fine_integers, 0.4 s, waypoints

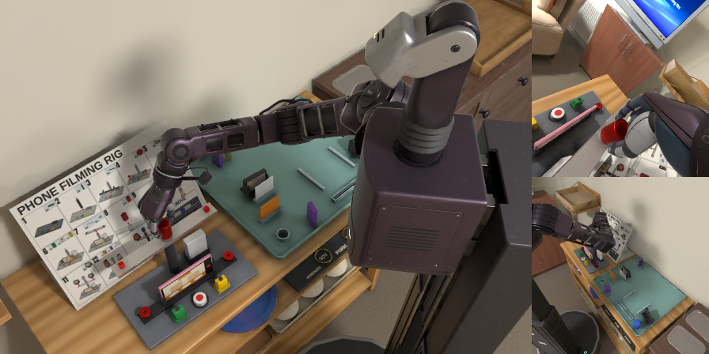R 517 -129 203, 0 -2 -100, 47 88 -2, 21, tips 7 16 105, 17 60 105, 5 38 59, -8 34 52, -18 33 48. Base. Camera 188 528 1184, 9 -64 -76, -99 -13 -1
51710,-12866,20337,7600,30464,-278,2078,703,1581,10472,1730,6046,10544,529,3792,5856,-813,3436,5214,-1824,3307,4770,0,0,0

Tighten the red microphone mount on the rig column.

51729,-12857,20341,7602,30463,-279,89,81,3092,10470,2377,4514,10353,529,3792,5776,-819,3439,5132,-1805,3306,4781,9,2,0
